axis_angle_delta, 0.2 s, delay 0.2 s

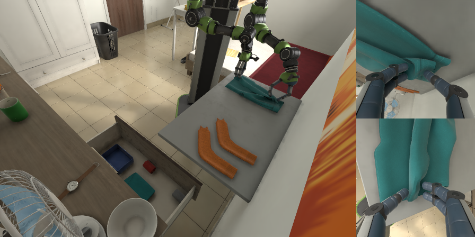R 321 154 888, 40 -8 -91, 72 -58 37, 27, tips 0 -23 145, 12 22 146, -12 22 146. L 508 327 889, 45 -41 -79, 53 84 -13, 31, tips 0 25 145, 12 -24 147, -12 -24 146. Base. Camera 1318 -200 1487, -68 -1 -73, -8 99 7

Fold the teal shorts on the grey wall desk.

right position: -0.9 0.7 1.4; gripper: 2.6; thumb: 0.0 0.0 0.0; index: 0.0 0.0 0.0; middle: 0.0 0.0 0.0
left position: -0.8 0.6 1.4; gripper: 3.0; thumb: 0.0 -0.1 0.0; index: 0.0 0.0 -0.1; middle: 0.0 0.1 0.0
base: 0.0 0.0 0.0
